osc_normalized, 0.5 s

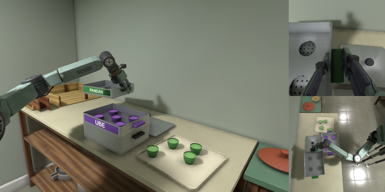R 929 246 208, 62 16 -76, 26 -97 1, 28. Base. Camera 265 -701 485, 63 73 -27, 77 -64 2

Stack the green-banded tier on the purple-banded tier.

[-0.288, -0.623, 0.074, 0.014, 0.004, -0.063, 1.00, 0.000, 0.000, 0.000]
